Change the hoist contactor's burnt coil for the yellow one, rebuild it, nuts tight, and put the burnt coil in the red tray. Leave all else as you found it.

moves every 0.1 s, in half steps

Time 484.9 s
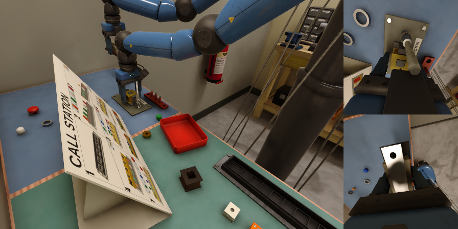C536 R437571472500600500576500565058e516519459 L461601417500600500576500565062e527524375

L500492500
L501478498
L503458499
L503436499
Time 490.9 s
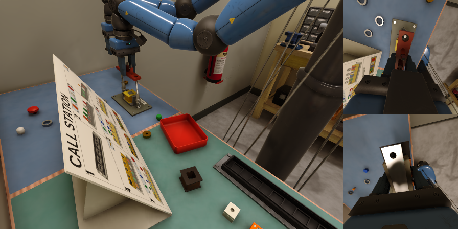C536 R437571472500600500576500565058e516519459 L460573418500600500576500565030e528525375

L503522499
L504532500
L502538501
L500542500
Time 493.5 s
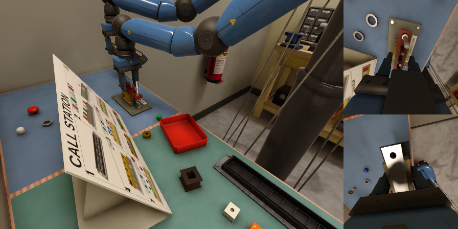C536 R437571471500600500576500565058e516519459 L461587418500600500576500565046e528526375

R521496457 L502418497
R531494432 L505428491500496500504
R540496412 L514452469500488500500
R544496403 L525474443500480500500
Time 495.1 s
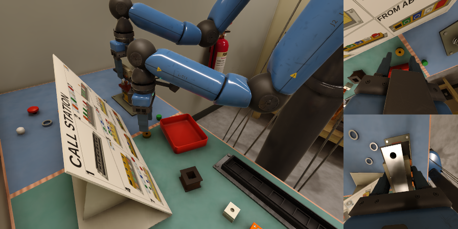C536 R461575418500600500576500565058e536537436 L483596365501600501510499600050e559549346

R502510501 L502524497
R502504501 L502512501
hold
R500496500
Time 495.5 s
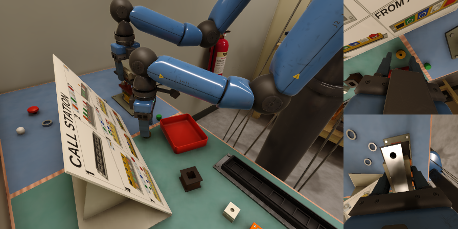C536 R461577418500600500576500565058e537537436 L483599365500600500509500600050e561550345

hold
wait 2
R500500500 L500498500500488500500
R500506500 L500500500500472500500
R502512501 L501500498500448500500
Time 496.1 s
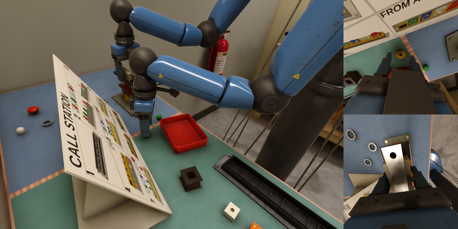C536 R461578418500600500576500565058e537537436 L483599365500600500499500600050e560550345

R502516501 L501498498500426500500
R501518498 L502498501500410500500
R501518498 L502500501500404500500
R502518501 L500500500500404500500
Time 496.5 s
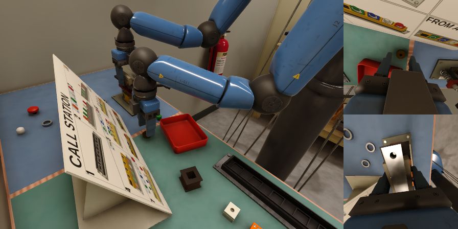C536 R461583418500600500576500565058e537538436 L483599365500600500439500579050e561550345

R502516501 L500500500500404500500
R502514501 L500500500500404500500
R500514500 L503504499500410500500
R501514498 L503512499500432500500
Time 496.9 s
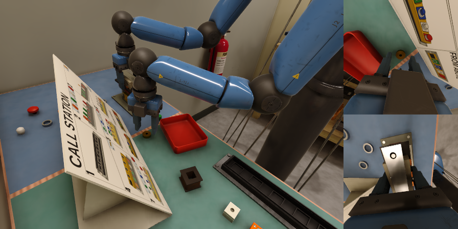C536 R461587418500600500576500565058e538538436 L483600365500600500402500520050e561550345

R502512501 L502522501500454500500
R500506500 L500526500500476500500
R500502500 L502526501500492500460
L502518501500500500460
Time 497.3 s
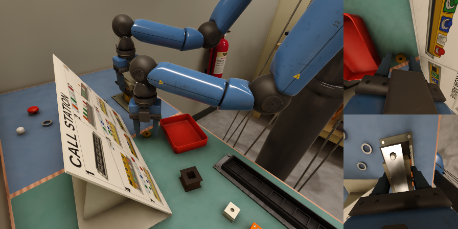C536 R461589418500600500576500565058e538538436 L484605365500600500400500498050e561550345

L500510500500502500460
L498504499500500500460
L500500500500500500471
hold
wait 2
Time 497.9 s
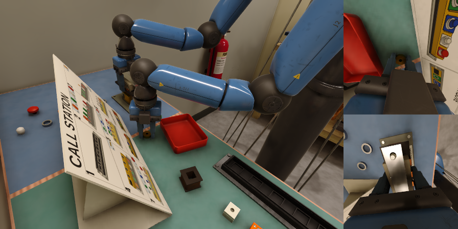C536 R461589418500600500576500565058e538538436 L483606365500600500400500499029e561550345

hold
R502504501500498500516
hold
R502504501500500500500
hold
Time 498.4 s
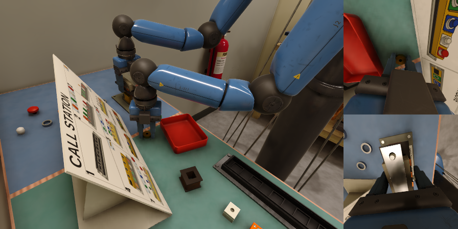C536 R461590418500600500576500565074e538538436 L484606365500600500400500499029e561550345

hold
hold
R500490500 L500496500
R500478500 L500492500
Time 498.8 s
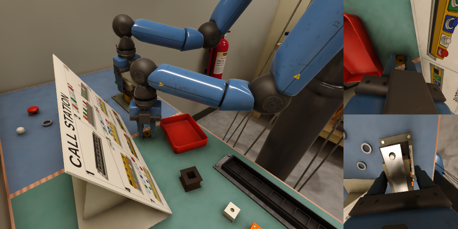C536 R461588418500600500576500565074e538538436 L484606365500600500400500499029e561550345

R500456500 L500476500
R500434500 L499454502
R498428503500498500476 L497436510500496500500
R496440514500494500500 L493426524500488500500
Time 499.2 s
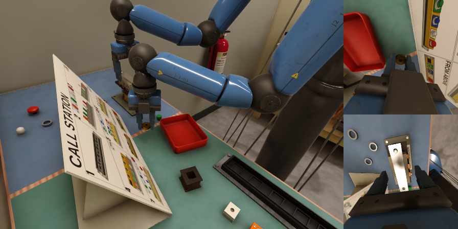C536 R460575418499600500575501566074e536537436 L483595367500600500400500496029e560549346

R486460538500486500500 L486426543500480500500
R474480568500476500500 L479428562500472500500
R466494592500468500500 L475430574502466501500
R462498603500464500500 L473434577505466508500
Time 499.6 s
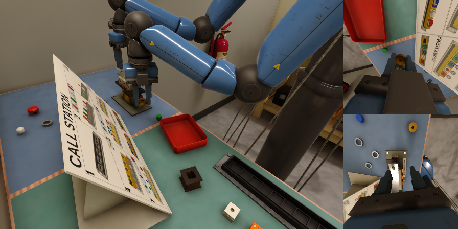C536 R455571434500600500560501580050e532535441 L478579380498600501403499474029e551546351

R463508601500466500500 L472442579506466510500
R466522592502468501500 L472454583506464506500
R472546579502470501500 L474470582502464497500
R477574563502476501500 L476486579499466490500
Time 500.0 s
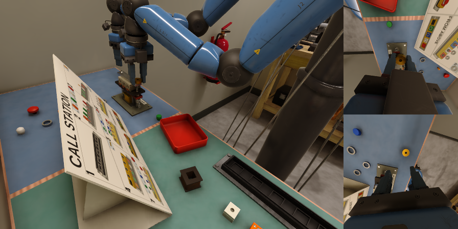C536 R448578454500600500540500592050e527531449 L473571399497600502414498449029e542540361

R481592547500482500500 L481498563496472491500
R487590534500488500500 L487504541499480495500
R490572520501492503500 L494506522501486498500
R498550508 L499504506
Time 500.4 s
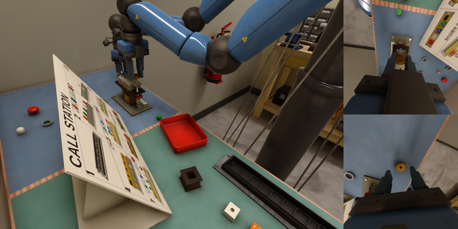C536 R445596461500600499532500595050e524528453 L470572407501600500422501438029e536535367

R501526498 L501502498
R502512497
hold
hold
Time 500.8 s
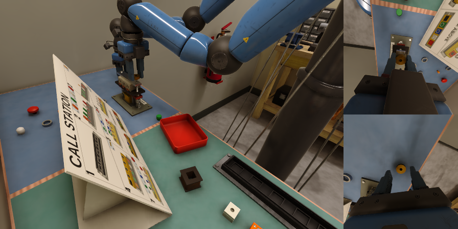C536 R445599460499600500532500595050e524528453 L470572407500600500422501438029e536535367

hold
R500500500 L502500501
L503502499
L501506498499500502500
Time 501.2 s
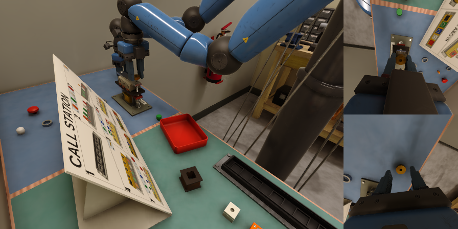C536 R445599460499600500532500595050e524528453 L470573407500600500422500438029e536535367

L500508500
L502510501
L500510500
L500506500
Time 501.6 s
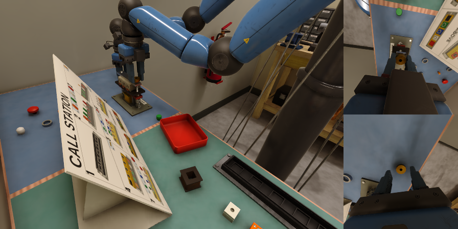C536 R445599460499600500532500595050e524528453 L470575407500600500422500438029e537535367

L500504500
hold
hold
L500504500500522500500
L500504500500548500500
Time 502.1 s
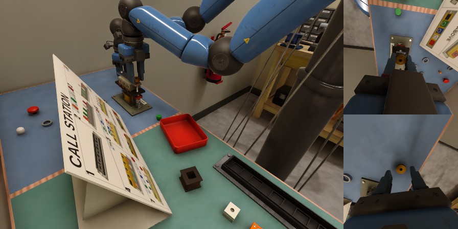C536 R445599460499600500532500595050e524528453 L470575407500600500418500443029e537535367

L500504500500576500500
L500504500500600500500
L500504500500610500500
L500504500500610500500
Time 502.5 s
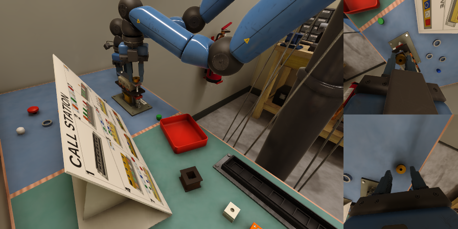C536 R445599460499600500532500595050e524528453 L470575407500600500400500508029e537535367

L500504500500610500500
L500504500500610500500
L500504500500610500500
L500504500500610500500
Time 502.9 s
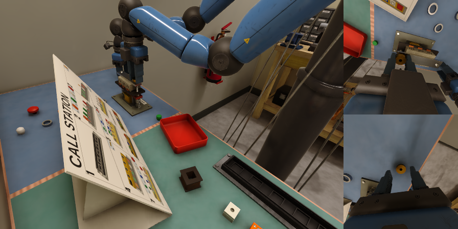C536 R445599460499600500532500595050e524528453 L470575407500600500438500579029e537535367

L500502500500610500500
L500502500500612500500
L500502500500612500500
L500502500500610500500
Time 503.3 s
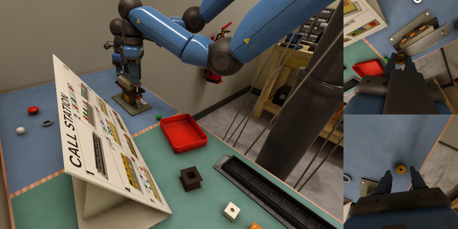C536 R445599460499600500532500595050e524528453 L470575407500600500517500599029e537535367

L500502500500610500500
L500502500500610500500
L500502500500610500500
L500502500500610500500
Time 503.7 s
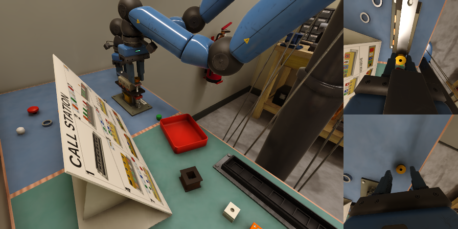C536 R445599460499600500532500595050e524528453 L470575407500600500584500554029e537535367

L500502500499610502500
L500502500499610502500
L500502500500610500500
L500500500500610500500
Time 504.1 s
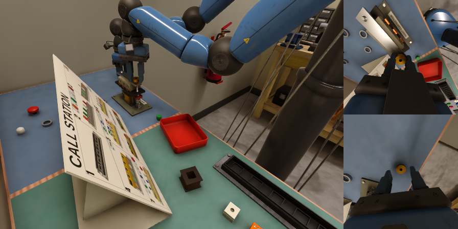C536 R445599460499600500532500595050e524528453 L470575407500600500597500475029e537535367

L500500500500612500500
L500500500500610500500
L500500500500610500500
L500500500500610500500
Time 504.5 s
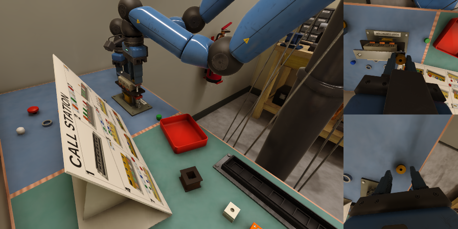C536 R445599460499600500532500595050e524528453 L470575407500600500546500411029e537535367

L500500500500608500500
L500500500500600500510
L500500500500570500500
L500500500500536500500
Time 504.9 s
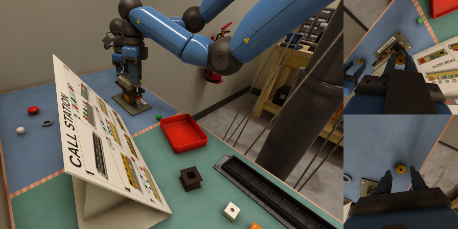C536 R445599460499600500532500595050e524528453 L470575407500600500478500402033e537535367

L500500500500494500500
L500500500500456500500
L500498500500424500500
L500498500500402500500
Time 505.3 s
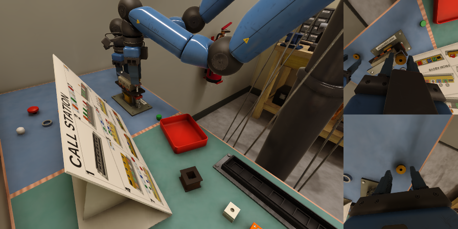C536 R445599460499600500532500595050e524528453 L470575407500600500505500400039e537535367

L500500500500392500500
L500500500500390500500
L500500500500390500500
L502498501500392500500
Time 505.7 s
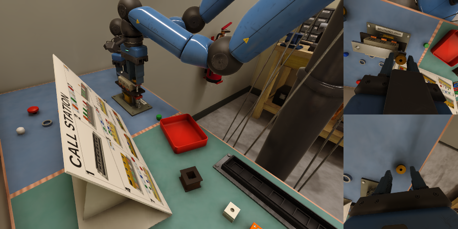C536 R445599460499600500532500595050e524528453 L470575407500600500577500436039e537535367

L503498499500392500500
L501500498499392502500
L500500500500390500500
L502500501500390500500
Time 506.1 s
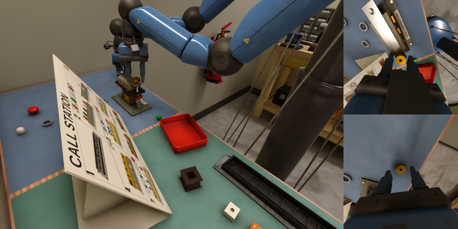C536 R445599460499600500532500595050e524528453 L470575407500600500599500514039e537535367

L500500500500392500500
L500500500500392500500
L500498500500390500500
L500498500500390500500
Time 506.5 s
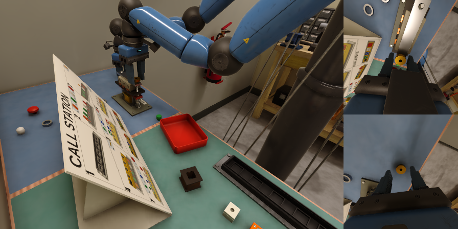C536 R445599460499600500532500595050e524528453 L470575407500600500557500582039e537535367

L500500500500390500500
L501500498500392500500
L501498498500392500500
L500500500500390500500
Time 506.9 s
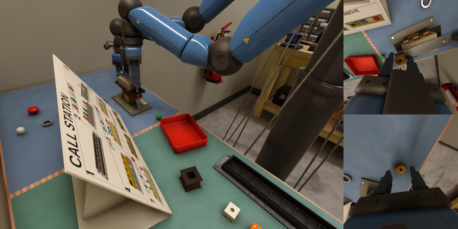C536 R445599460499600500532500595050e524528453 L470575407500600500478500597039e537535367

L500500500500390500500
L502500501500392500500
L502498501500392500500
L500498500500392500500
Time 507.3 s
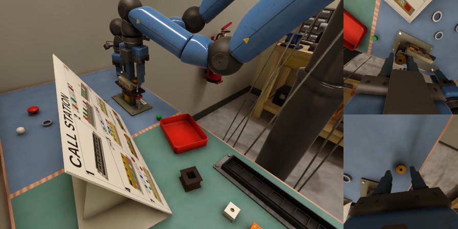C536 R445599460499600500532500595050e524528453 L470575407500600500413501549039e537535367

L500498500499390502500
L500500500499390502500
L502500501500392500500
L501500498500396500462
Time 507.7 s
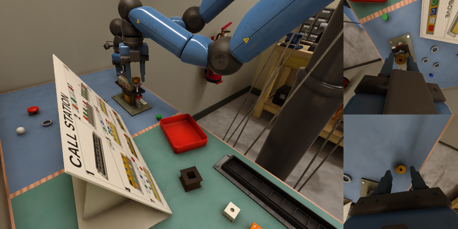C536 R445599460499600500532500595050e524528453 L470575407500600500405500469039e537535367

L501500498500414500500
L500500500502438501500
L500500500500468500500
hold
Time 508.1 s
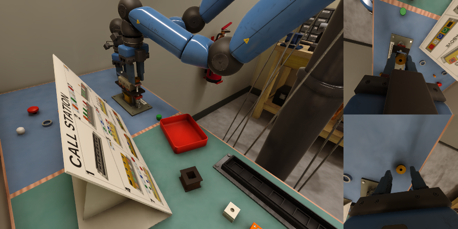C536 R445599460499600500532500595050e524528453 L470575407500600500429500429030e537535367

hold
hold
hold
L500498500500524500500
L500498500500552500500
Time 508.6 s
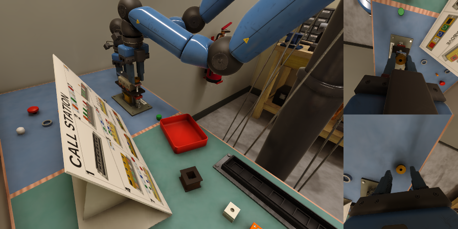C536 R445599460499600500532500595050e524528453 L470575407500600500422500438029e537535367

L500498500500578500500
L500498500500598500500
L500498500500606500500
L500500500500608500500
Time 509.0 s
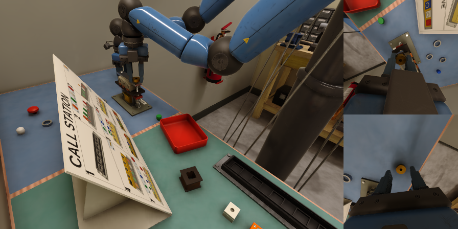C536 R445599460499600500532500595050e524528453 L470575407500600500400500507029e537535367

L500500500500610500500
L500500500500610500500
L500500500500610500500
L500500500500608500500
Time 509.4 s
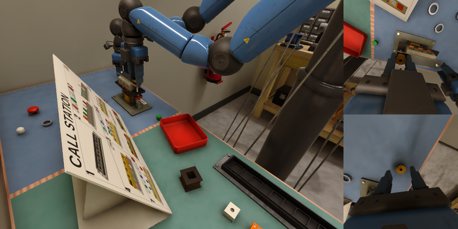C536 R445599460499600500532500595050e524528453 L470575407500600500438500578029e537535367

L500498500500608500500
L500498500500610500500
L500498500500610500500
L500498500500610500500
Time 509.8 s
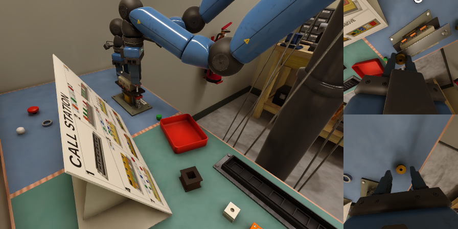C536 R445599460499600500532500595050e524528453 L470575407500600500516500599029e537535367

L500498500500608500500
L499498502500608500500
L499500502500610500500
L499500502500610500500
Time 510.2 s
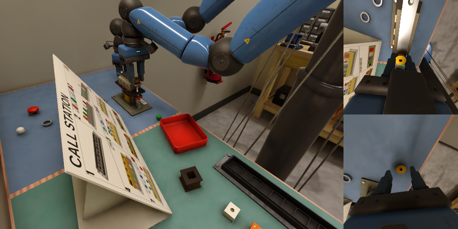C536 R445599460499600500532500595050e524528453 L470575407500600500584500555029e537535367

L499500502500610500500
L499500502500610500500
L499498502500608500500
L499498502500608500500
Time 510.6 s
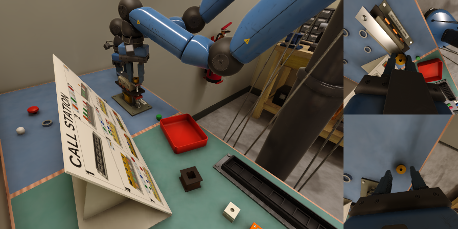C536 R445599460499600500532500595050e524528453 L470575407500600500597500476029e537535367

L500498500500610500500
L502498501500610500500
L502498501500610500500
L502498501500610500500
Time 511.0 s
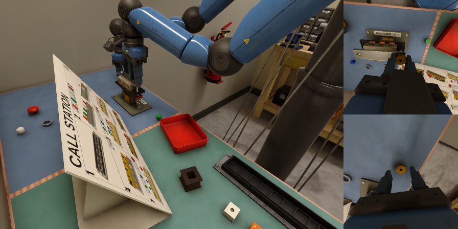C536 R445599460499600500532500595050e524528453 L470575407500600500547500412029e537535367

L502498501500608500500
L502498501500604500510
L502498501500586500509
L502498501500558500500
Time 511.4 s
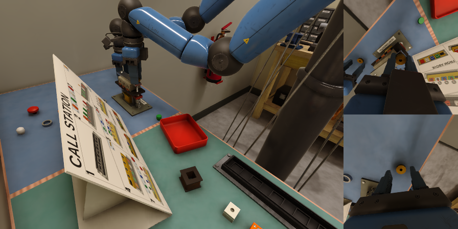C536 R445599460499600500532500595050e524528453 L470575407500600500479500402033e537535367

L500498500500508500500
L500500500500462500500
L501500498500424500500
L501500498500400500500
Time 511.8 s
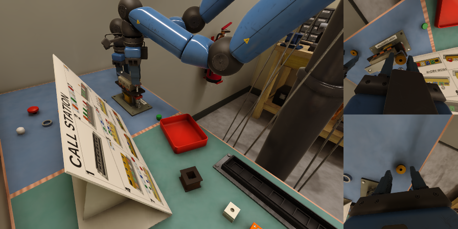C536 R445599460499600500532500595050e524528453 L470575407500600500515500401038e537535367

L500500500500392500500
L500500500500392500500
L502500501500392500500
L502500501500390500500
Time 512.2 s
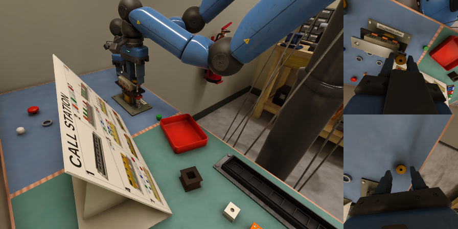C536 R445599460499600500532500595050e524528453 L470575407500600500583500444038e537535367

L500498500498390499500
L500498500498392499500
L500500500500392500500
L501500498500390500500
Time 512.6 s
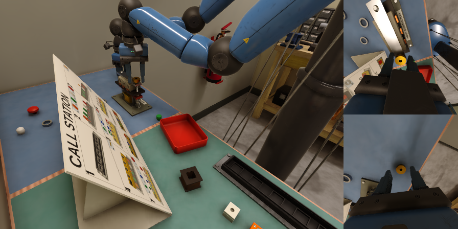C536 R445599460499600500532500595050e524528453 L470575407500600500597500524038e537535367

L501498498500390500500
L500498500500392500500
L500500500500390500500
L500500500500390500500
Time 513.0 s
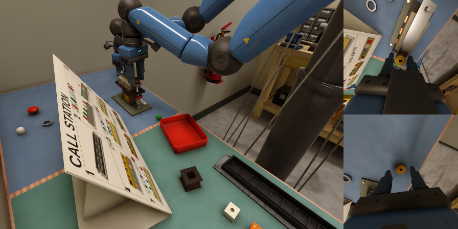C536 R445599460499600500532500595050e524528453 L470575407500600500548500588038e537535367

L500500500500392500500
L500500500500392500500
L502498501500390500500
L503498499500390500500
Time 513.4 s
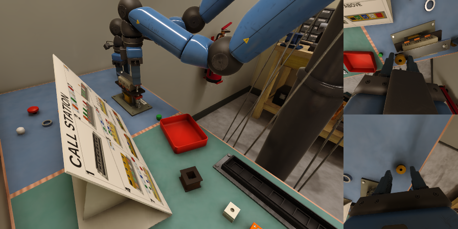C536 R445599460499600500532500595050e524528453 L470575407500600500467500595038e537535367

L501500498500392500500
L500500500500392500500
L500498500500390500500
L500498500500390500500
